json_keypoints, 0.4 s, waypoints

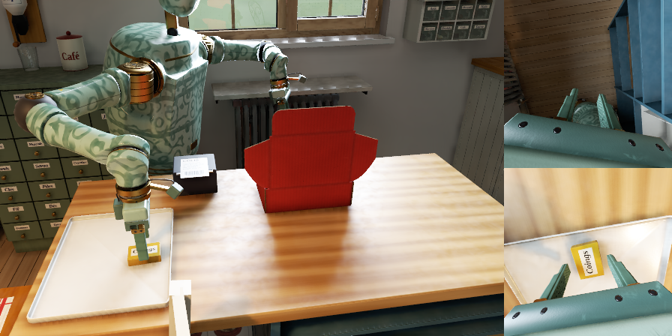R 313 -631 41, 1 -1 -100, 47 -88 1, 69. L 455 213 47, 20 2 -98, 4 -100 -1, 36. Base. Camera 750 -1261 593, -25 85 -45, 96 28 -2
{"right": {"points": [312.3, -629.8, 160.5, 292.4, -591.5, 40.1, 334.3, -669.9, 41.0]}, "left": {"points": [431.9, 210.7, 164.9, 456.5, 184.6, 47.0, 454.4, 240.6, 47.5]}, "base": [0.0, 0.0, 0.000]}

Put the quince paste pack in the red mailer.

{"right": {"points": [312.7, -629.6, 140.3, 295.5, -594.3, 19.8, 334.2, -666.4, 20.9]}, "left": {"points": [431.8, 210.8, 165.0, 456.5, 184.6, 47.1, 454.3, 240.6, 47.6]}, "base": [-0.1, -0.2, 0.000]}
